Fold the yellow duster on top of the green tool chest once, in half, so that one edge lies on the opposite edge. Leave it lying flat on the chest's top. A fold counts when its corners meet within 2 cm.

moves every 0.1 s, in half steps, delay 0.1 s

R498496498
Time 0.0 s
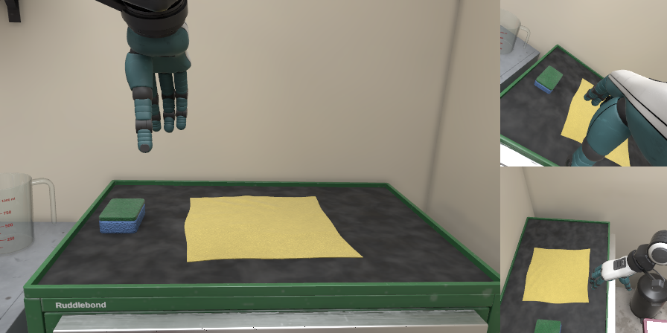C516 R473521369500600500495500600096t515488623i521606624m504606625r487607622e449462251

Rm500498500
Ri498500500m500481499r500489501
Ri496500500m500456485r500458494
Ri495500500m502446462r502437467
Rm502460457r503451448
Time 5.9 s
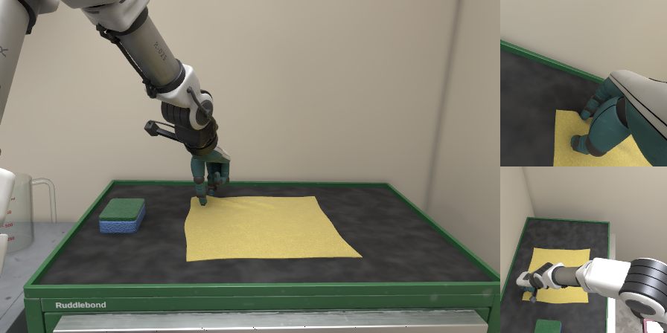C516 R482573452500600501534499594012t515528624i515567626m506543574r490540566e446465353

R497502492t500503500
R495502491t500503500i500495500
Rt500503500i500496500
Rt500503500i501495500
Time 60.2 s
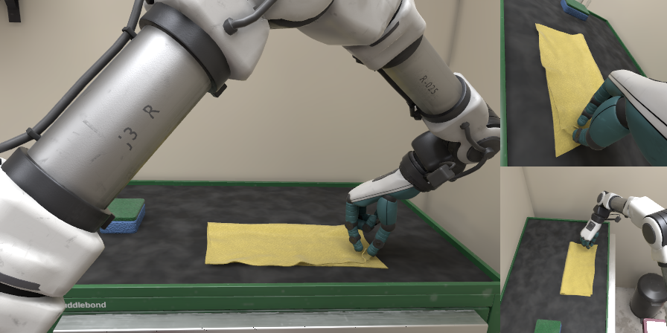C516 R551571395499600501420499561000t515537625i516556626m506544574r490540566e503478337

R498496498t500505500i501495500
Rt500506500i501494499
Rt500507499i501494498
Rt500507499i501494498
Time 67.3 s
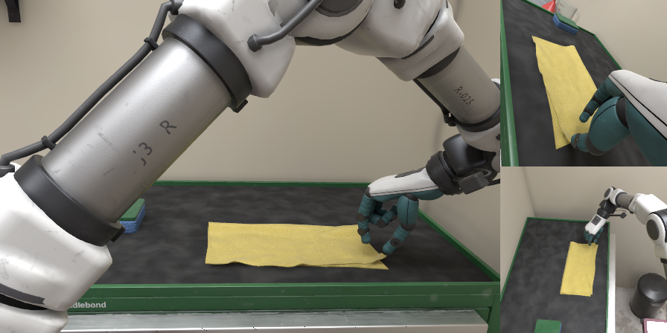C516 R556568392486598511423482561010t515529625i515565626m506543574r490540566e510482331

hold
hold
hold
R498502498
R498508498
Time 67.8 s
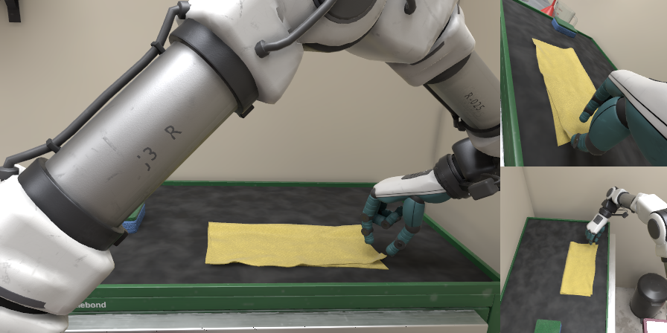C516 R556568391485598512423481561010t515529625i515565626m506543574r490540566e511482331

R498510498
R498508498
R496506497
R494504499
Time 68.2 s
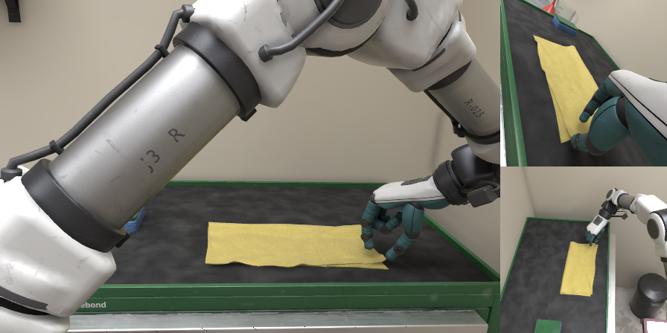C516 R556570391485598512423481561010t515529625i515565626m506543574r490540566e511483332

R494504501e501504510
R494502503
R494500501
R496498499
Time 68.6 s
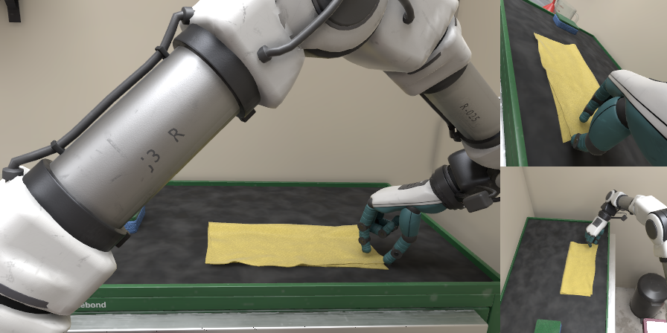C516 R555572392485598512423481561010t515529625i515565626m506543574r490540566e511483333

hold
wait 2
R501484496498500498500
R503472492495500493500
R501462494491504489500
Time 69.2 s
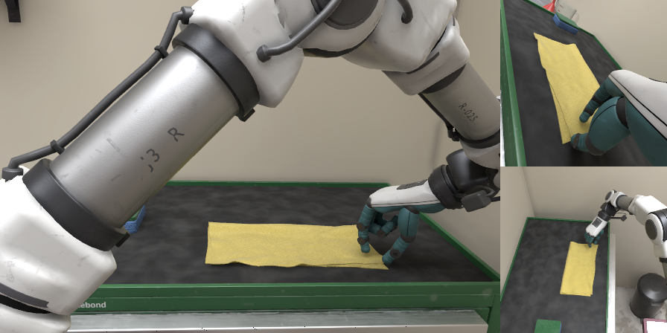C516 R555570392487599511423483561010t515529625i515565626m506543574r490540566e509482333

R496460499488508484500
R492462503486512484500
R491470505488512486500
R494482501493506491500
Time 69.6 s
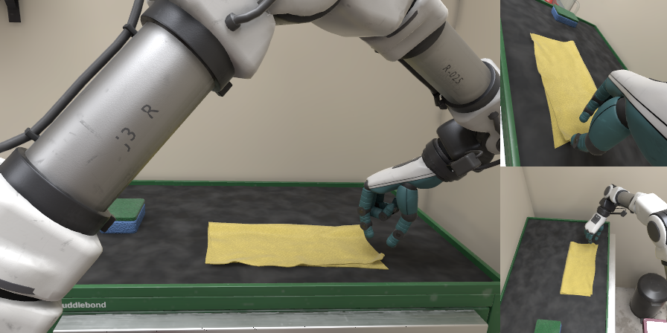C516 R555563392497600502426496567010t515529625i515565626m506543574r490540566e501476333

hold
R498496498
hold
R496498497
R492508503505496507500
